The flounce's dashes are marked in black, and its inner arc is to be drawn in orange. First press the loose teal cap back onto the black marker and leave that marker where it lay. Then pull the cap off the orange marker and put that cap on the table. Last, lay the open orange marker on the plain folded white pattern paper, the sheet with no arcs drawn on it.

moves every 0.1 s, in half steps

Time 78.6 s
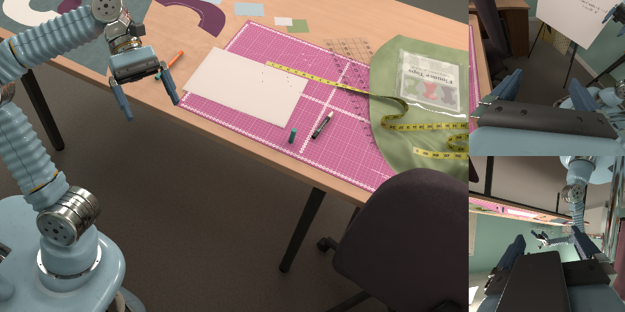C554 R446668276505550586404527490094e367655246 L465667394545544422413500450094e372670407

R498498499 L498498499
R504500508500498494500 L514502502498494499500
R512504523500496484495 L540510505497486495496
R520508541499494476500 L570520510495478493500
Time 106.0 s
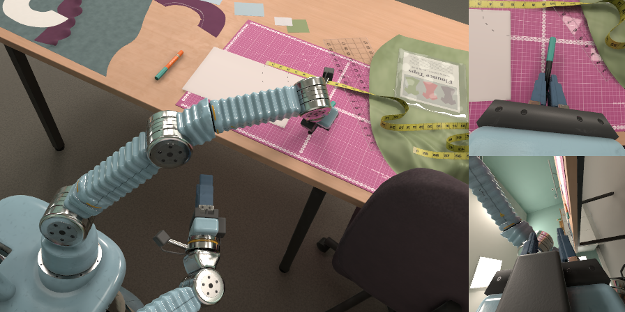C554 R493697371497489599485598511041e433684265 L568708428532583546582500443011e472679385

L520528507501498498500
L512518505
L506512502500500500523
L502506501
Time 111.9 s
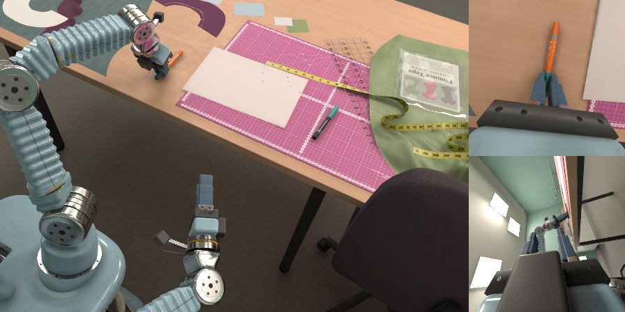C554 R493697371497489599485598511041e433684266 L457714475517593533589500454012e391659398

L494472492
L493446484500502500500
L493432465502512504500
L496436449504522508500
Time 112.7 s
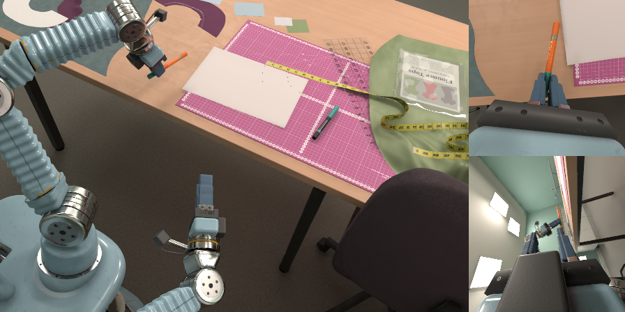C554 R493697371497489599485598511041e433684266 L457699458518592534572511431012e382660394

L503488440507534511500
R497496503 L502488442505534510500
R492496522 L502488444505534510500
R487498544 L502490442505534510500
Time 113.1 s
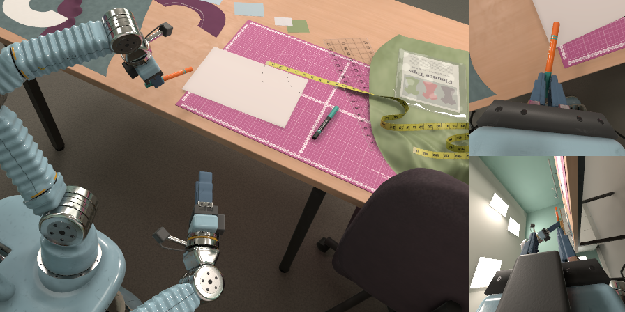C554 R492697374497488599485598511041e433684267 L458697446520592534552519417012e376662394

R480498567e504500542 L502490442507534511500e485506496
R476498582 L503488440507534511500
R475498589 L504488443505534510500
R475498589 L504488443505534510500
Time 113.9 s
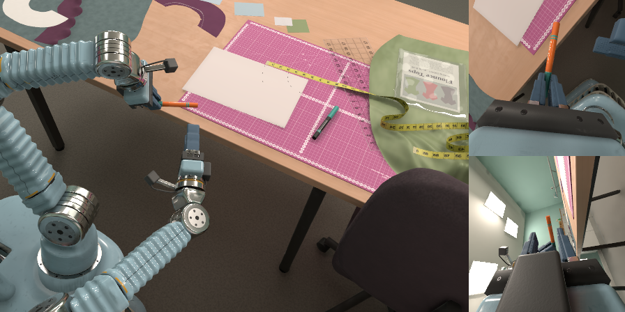C554 R483697408497489599485598511041e435688288 L460694423523592532506532405012e371665395

R490496536 L501494474503514505500
R493496520 L500494484500510503500
R494496510 L499496492
R496498505 L498496496500502500500
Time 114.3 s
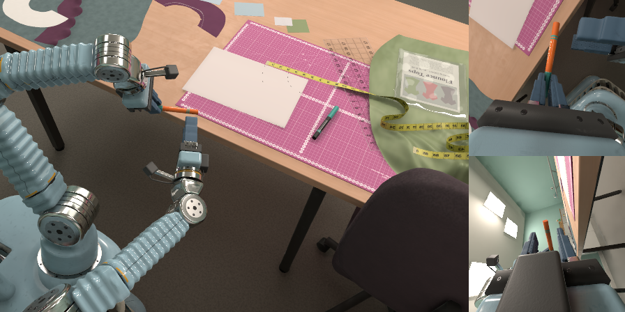C554 R482697412497489599485598511041e435689292 L461693420523592532500532405012e372665396

hold
hold
hold
R498494514500500500497
R499492533501500498493
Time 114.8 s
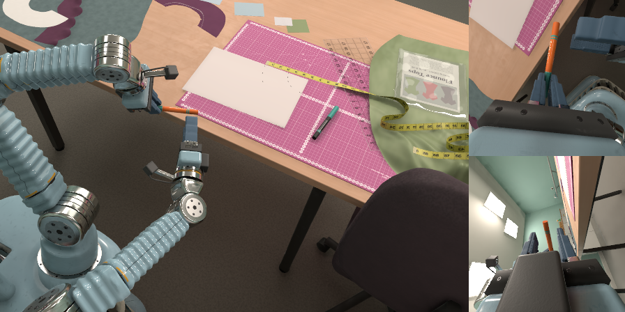C554 R483697413497489599485598511040e435690293 L461693420523592532500533406012e372665396

R497492547500500497500 L497498500
R497492550
R498492540
R499494526
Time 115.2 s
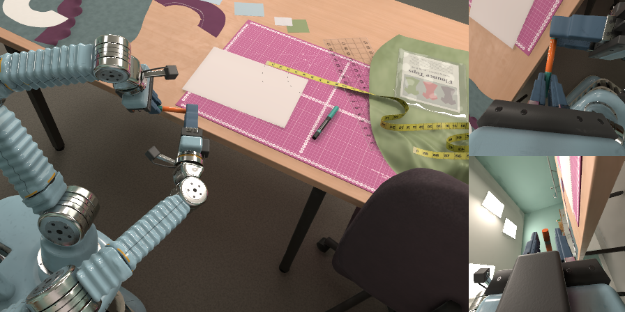C554 R482696423497489599486599511034e434693303 L461693420523592532500533406012e372665396

R498494512
hold
R498496499
R500496497500500500467
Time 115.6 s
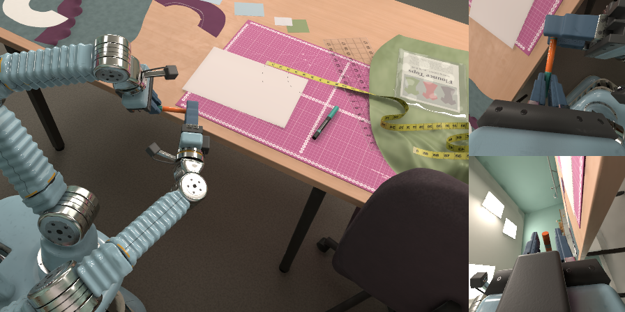C554 R482696425497489599486598511034e434694304 L461693420523592532500533406012e372665396

hold
hold
hold
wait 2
R500498500 L496496499
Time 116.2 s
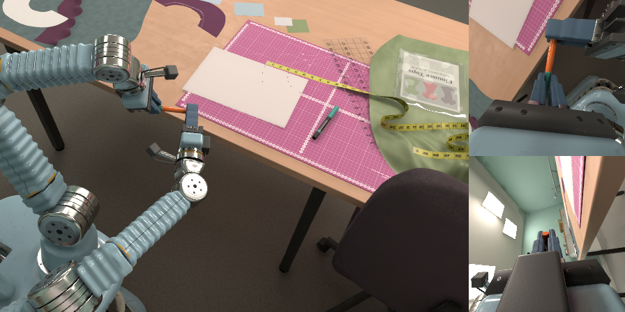C554 R483696424497489599486598511011e434694304 L461693420523592532500533406012e372665396

R503498500 L493496499
R508498499 L487494497
R517500499 L481494497
R517498501 L479494498
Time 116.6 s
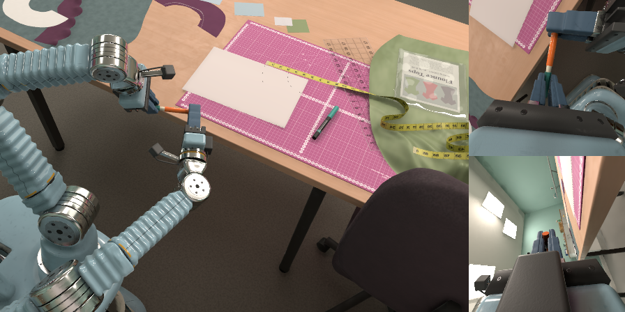C554 R485696424497489599486598511011e434696305 L459693419523592532500533406012e370666396

R517500501 L477494499
R516500500 L477494499
R514498499 L480494499
R508498499
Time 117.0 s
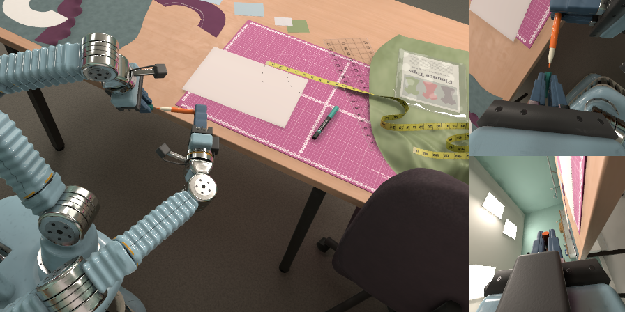C554 R488697425497489599486598510011e435699309 L455692419523592532500533406012e367668395

hold
hold
L493500515498492499500
L489502532497482495500
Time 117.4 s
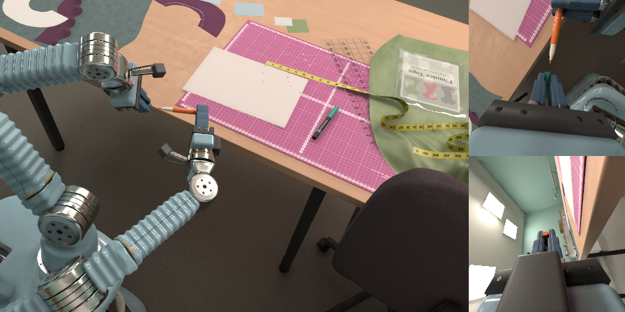C554 R489697425497489599486598511011e435700309 L454693420523592532502532405012e367668395

L488504548494474492500
L491506558493468489500
L494508563493466489500
L498508564493466489500
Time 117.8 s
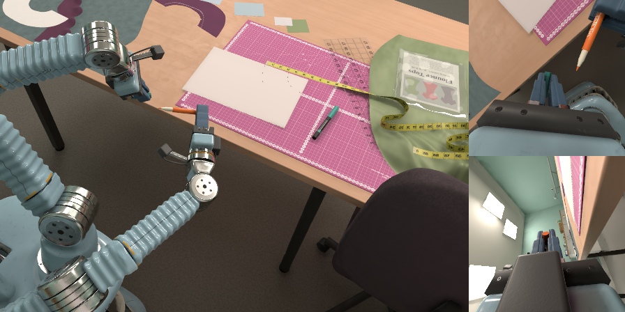C554 R489697425497489599486598511011e435699309 L452694432522592532524527407012e367667394

L501508564493466489500
L504508564493466489500
L504508564493466489500
L505510565493464489500
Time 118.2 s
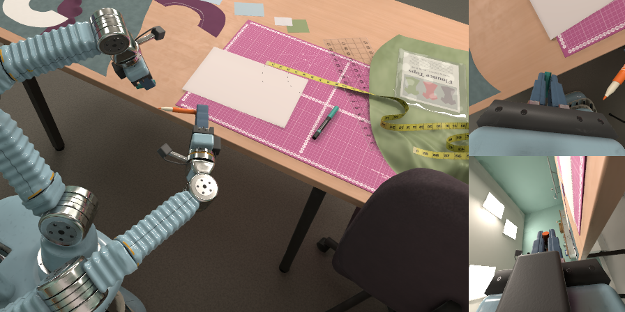C554 R489697425497489599486598511011e435699309 L453697446521593532548519414012e371665394

L508510565493464489500
L510508563493466489500
L507508563493466489500
L507510563493466489500
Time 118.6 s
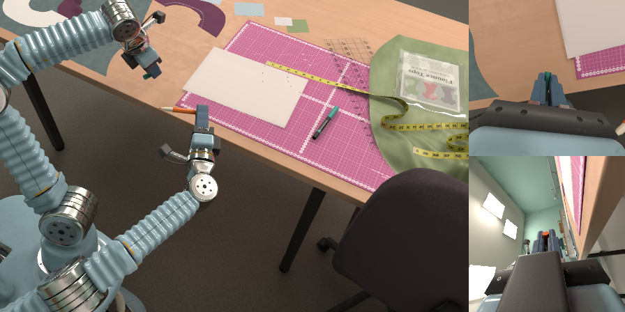C554 R489697425497489599486598511011e435699309 L455700459519593531569510428012e379662397

L508514565493466489500e546486510
L510520563493466489500
L509534552495474490500
L506544536498486493500
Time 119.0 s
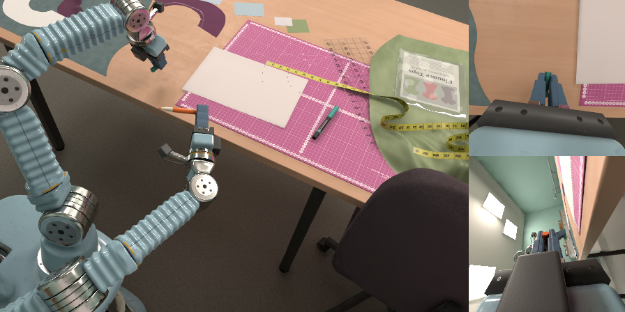C554 R489697425497489599486598511011e435699309 L457705472519593531584501446012e388660399

L504542519500494497500
L504532511
L503520505
L500512503501500498522
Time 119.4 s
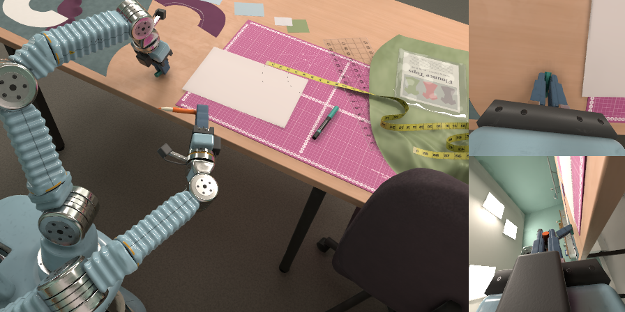C554 R489697425497489599486598511011e435699309 L458713476519593531585500448012e389660401

L498504499
hold
L498496499500500500500
hold
hold
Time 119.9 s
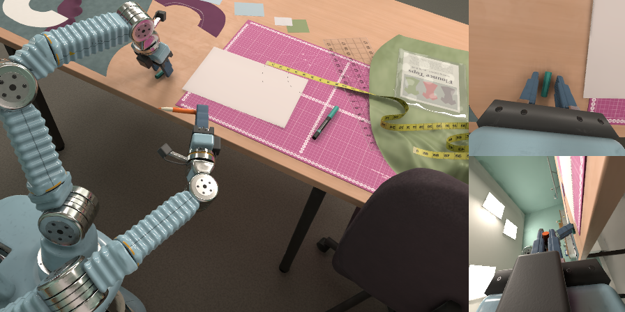C554 R489697425497489599486598511011e435699309 L458714476519593531585500448034e389660401

L496470492500500500503
L494444482500502500506
L498424465502510501500
L504420449503520505500
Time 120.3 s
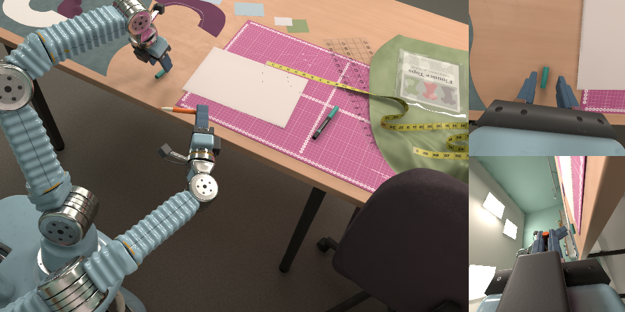C554 R489697425497489599486598511011e435699309 L458704472520593531584500446040e387660400

L513436435505528507500
L521460432505532507500
L525476430504536508500
L525480430504538508503
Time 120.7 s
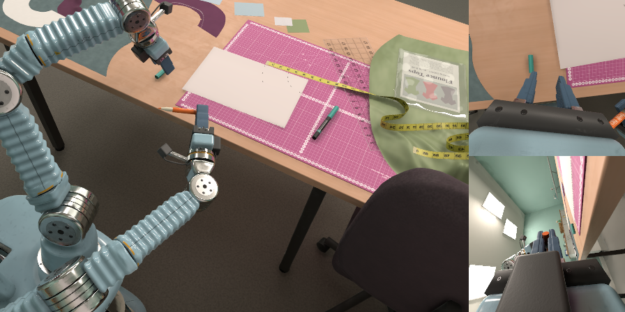C554 R489697425497489599486598511011e435699309 L462695458522593530570507429040e384661398

L524480428506538508500
L524478428506536508500
L524478428505536507500
L525480430504536508500
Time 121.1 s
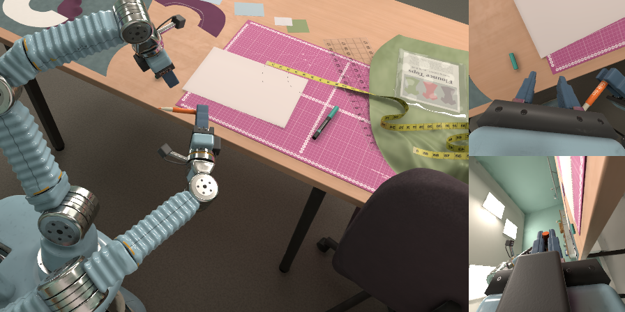C554 R489697425497489599486598511011e435699309 L467691444524593528548514413043e383661399

L525480430504538508500e510498501
L525480430505536507500
L522478430506536508500
L523480433505536507500
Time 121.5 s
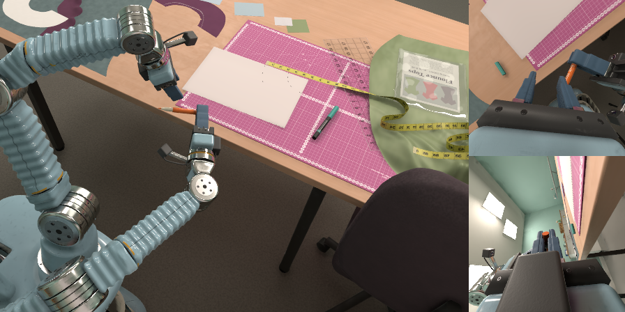C554 R489697425497489599486598511011e435699309 L473687429526593526523520405043e385661399

L521482441503530505500
L513486456503522505500
L507490470502516504500
L504492480500510503500
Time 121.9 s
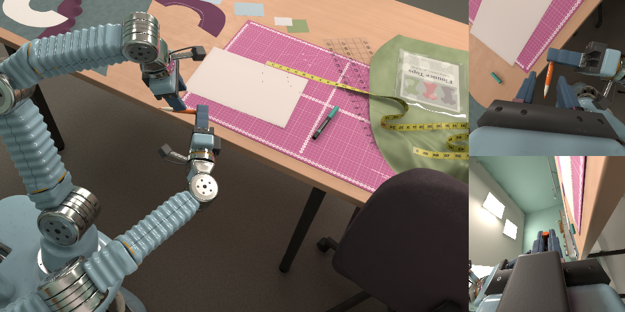C554 R489697425497489599486598511011e435699309 L477685419527594523504523403043e387660400

L501494490
L501496496500502500500
L498496499
hold
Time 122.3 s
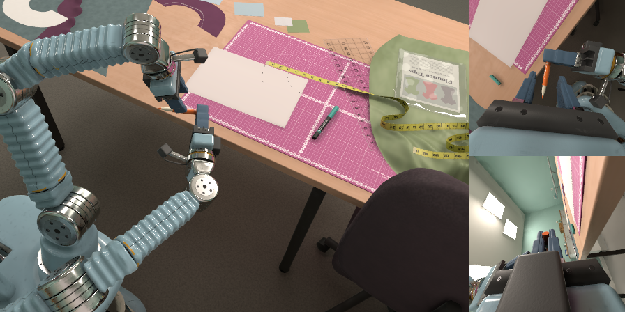C554 R489697425497489599486598511011e435699309 L477684418526594523502523403043e388660400

hold
L503512503500500500497
L508528506
L509542511500500500494
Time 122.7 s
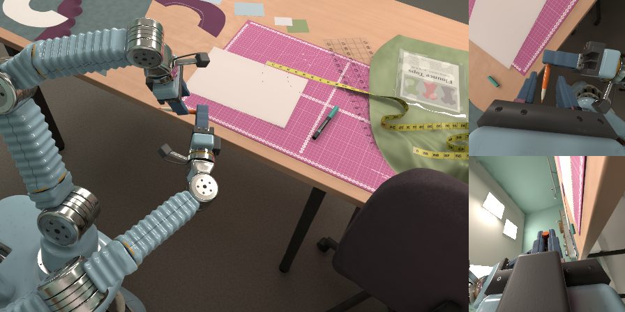C554 R489697425497489599486598511011e435699309 L479689419526594523502523403034e388660400

L509544511500502497492
L508534509
L503520505
L502508501
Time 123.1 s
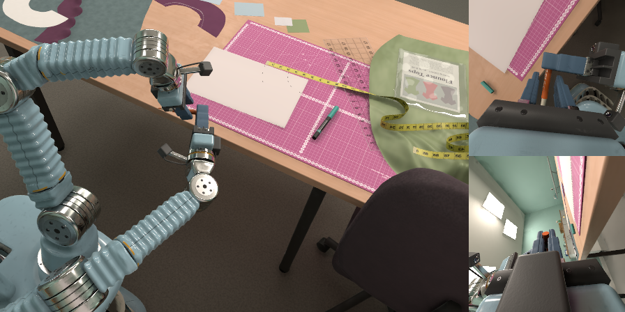C554 R489697425497489599486598511011e435699309 L480696421527594522501523403032e387661401

hold
hold
L497496500500500500468
hold
hold
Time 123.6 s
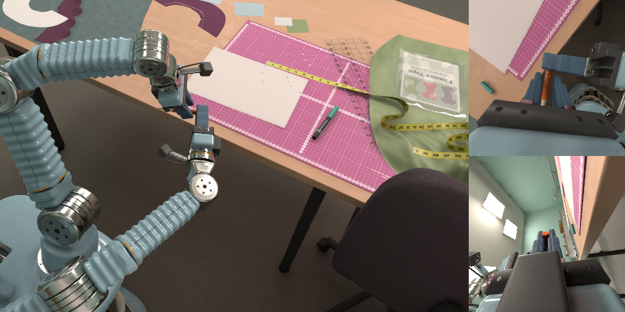C554 R489697425497489599486598511011e435699309 L480696421527594522501523403018e387661401

hold
hold
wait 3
R497498497500498500525
hold
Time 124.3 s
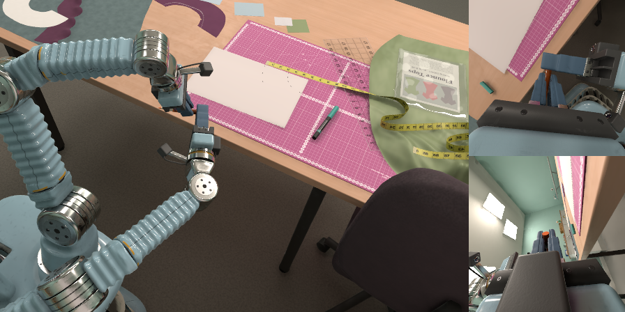C554 R489697425497489599486598511013e435700309 L480696421527594522502523403011e387661401

hold
R498496499501500498500
hold
hold
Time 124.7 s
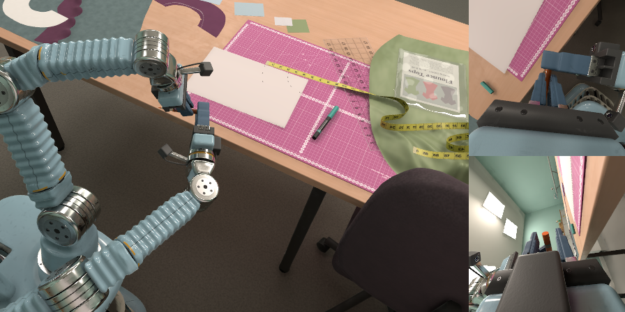C554 R489697425496488599486598511036e435700309 L480696421527594522501523403011e387661401

R496498486
R498500465
R500500438500500500506 L501498508498496499500
R502502418 L508500525498488496500
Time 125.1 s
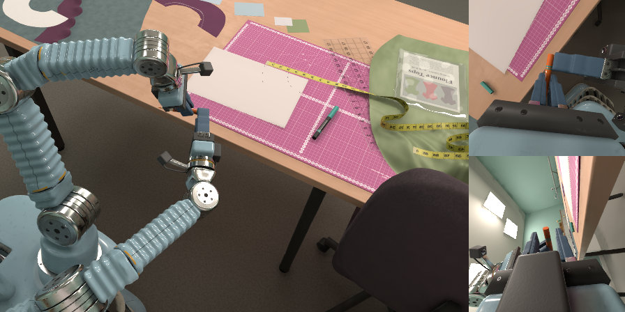C554 R489697418497488599487598511038e436696302 L481696422527594522502522403011e388661401

R503500406500500500508 L514502546497478495500
R505498405e498466425 L519502561496472492500
R505496405500498500505 L523504572495468490500
R506494403 L523504575495468490500
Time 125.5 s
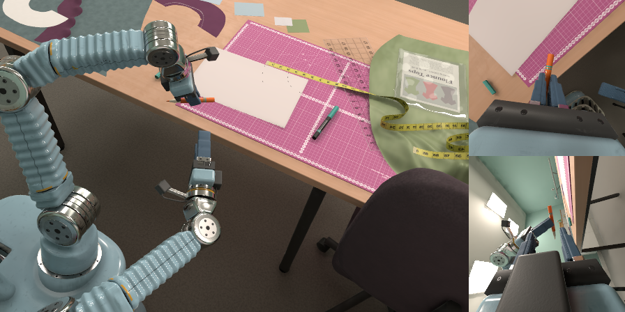C554 R491697399497488599486598512051e436689285 L485697433527593524521518404011e393659401

R506494403498498499505 L523506575495468490500
R505494405 L523504575496466489500
R504494414 L523504575496466489500
R505496429 L523504575496466489500
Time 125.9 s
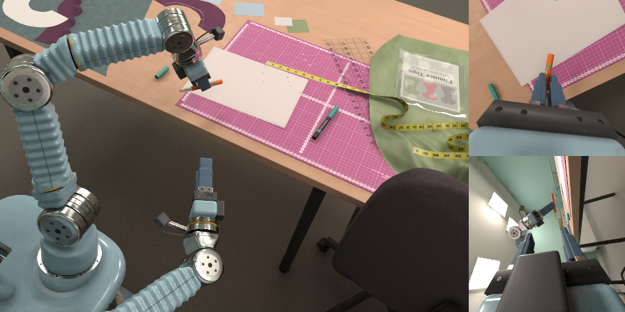C554 R493697379497488599487598511056e434685271 L490699449527593526545512411011e402657401

R502496452500498500504 L525504573496468489500
R501496467 L525504573495466488500
R498496480 L521504565495470490500
R498496490500500500500 L516506550497478495500
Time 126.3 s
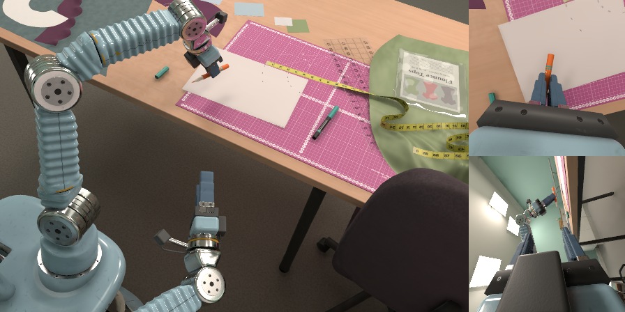C554 R493697371496488599486598511060e433684266 L495701464527592529564505424011e415657400

L512506536498486496500
L508506531500486494500
L507506529500486494500
L510514529498488496500
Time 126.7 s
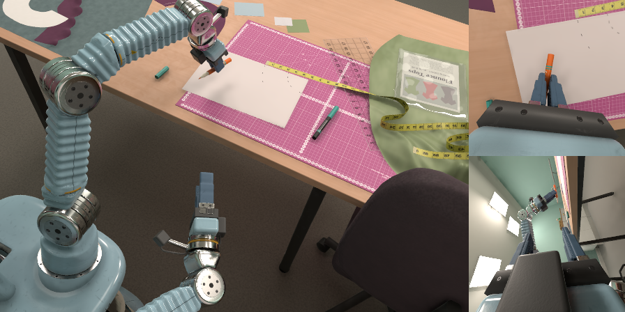C554 R493697371497488599486598511060e433684266 L498703470527592530572502430011e423658399

R498498499 L512530526498492496500
L512538520500494497500e508514525
L507534514e495514527
L502524507e490512528
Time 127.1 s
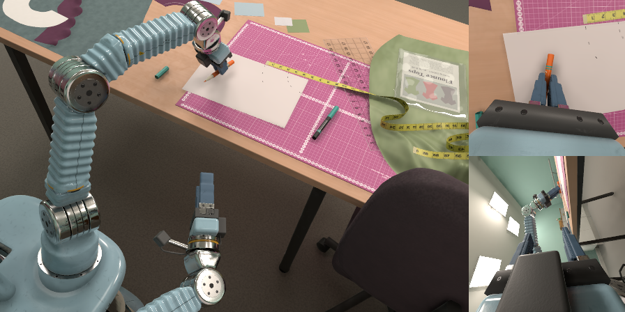C554 R493697371497488599486598511060e433684266 L501710476527591531575500434011e425660404

L497516503e489510522
L497508500500500500524e493506515
Le498504509
hold
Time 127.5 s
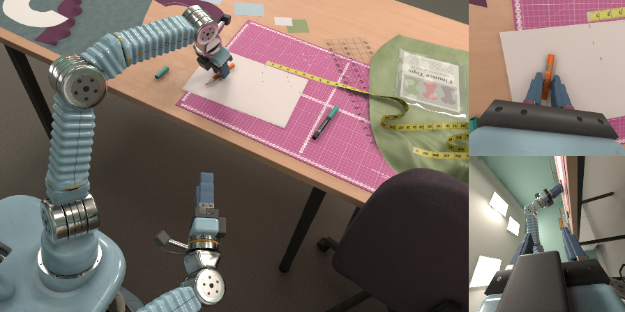C554 R493697371497488599486598511060e433684266 L501713476527591531575500434029e423661407

hold
hold
hold
L491474492500500500505e489500504
L484450484500500500513e477500509
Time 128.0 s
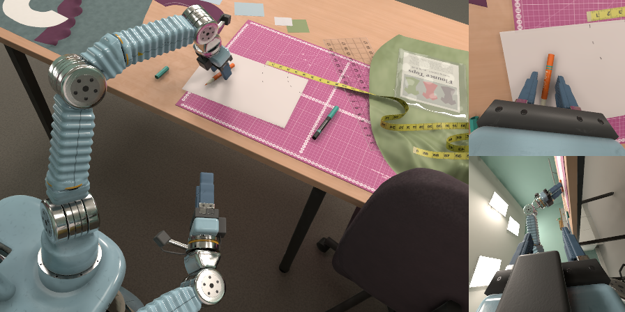C554 R493697371496488599486598511060e433684266 L501711476527591530575500434040e422661407

L472432471e456502515
L462428458500500500508e441508521
L454426448e436506514
L451428443500500500505
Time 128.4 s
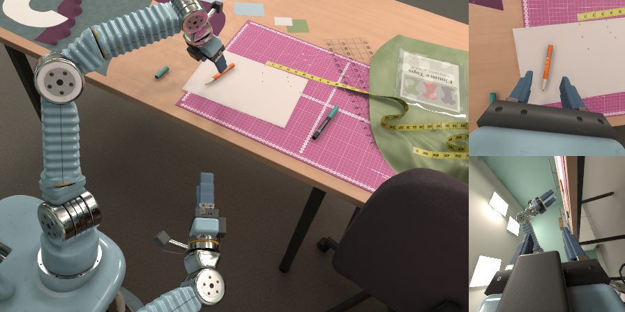C554 R493697371496488599486598511060e433684266 L494697468527591531575500434056e411662411

R498496499 L456440450
L467456462
L481474476
hold
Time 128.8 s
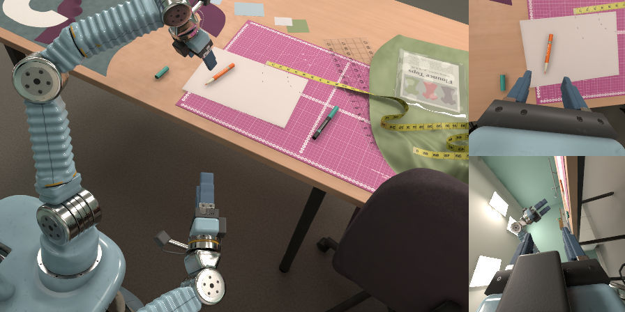C554 R493697371496488599486598511060e433684266 L487688460527591531575500434061e403662410

hold
hold
hold
hold
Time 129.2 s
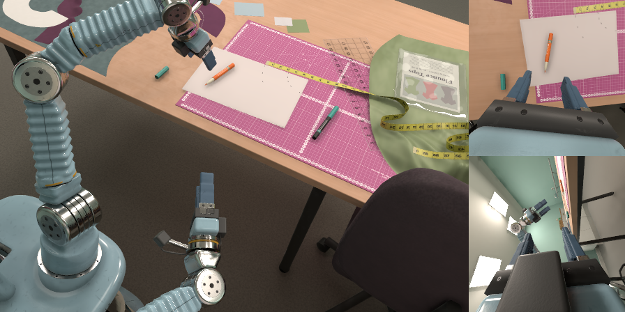C554 R493697371496488599486598511060e433684266 L487688460527591531575500434061e404662410

hold
hold
hold
hold
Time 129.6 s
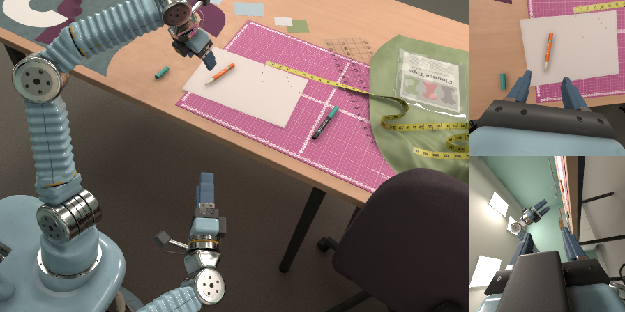C554 R493697371496488599486598511060e433684266 L487688460527591531575500434061e404662410

hold
hold
hold
hold
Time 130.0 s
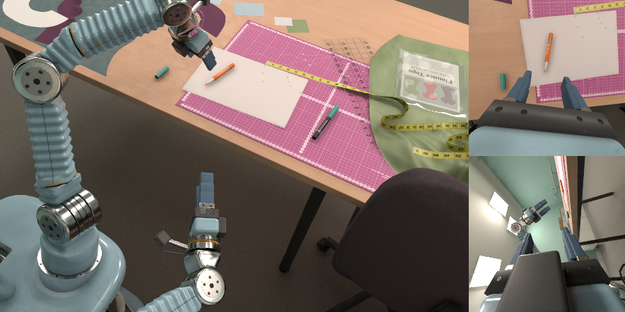C554 R493697371496488599486598511060e433684266 L487688460527591531575500434061e404662410

done
